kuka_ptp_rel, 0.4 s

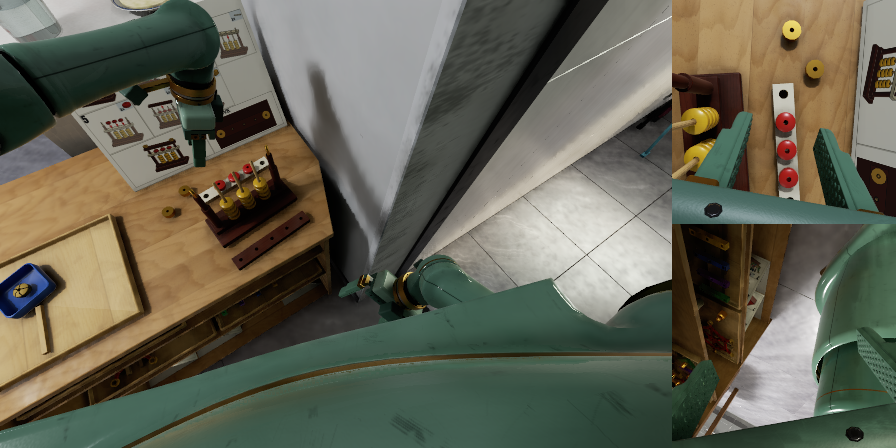R joints -15 29 -27 115 60 -69 85, 238 -107 676, 9 56 -82, -63 -61 -48, 110. L joints 93 11 -100 60 120 -118 9, 574 153 896, -6 36 -93, 99 16 -1, 50. Torso joints 308. Camera 139 -16 1323, 44 -11 -89, -25 -97 0

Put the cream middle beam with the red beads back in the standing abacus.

R: PTP_REL {A1 0.01, A2 0.05, A3 0.03, A4 -0.05, A5 0.11, A6 0.07, A7 -0.09}
L: PTP_REL {A1 -8.29, A2 10.76, A3 7.40, A4 5.67, A5 -9.92, A6 21.00, A7 -2.09}
